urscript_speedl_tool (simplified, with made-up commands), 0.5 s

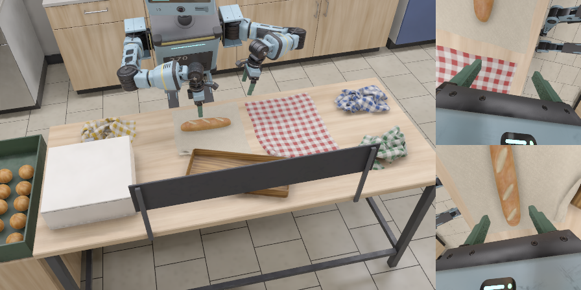R -132 1268 1488, 0 100 0, 19 0 -98, 79. L 101 1243 1623, -25 97 -5, -19 0 98, 103. Base. Camera 1386, -2 71 70, 100 3 0

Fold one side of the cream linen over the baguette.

right: speedl(in_tool([-0.065, -0.084, 0.020, 0.00, 0.00, 0.00]), a=5)
right: rq_move(118)
left: speedl(in_tool([0.069, 0.031, 0.087, 0.00, -0.26, 0.00]), a=5)
left: rq_move(92)
set_base([0.000, 0.000, 0.000])
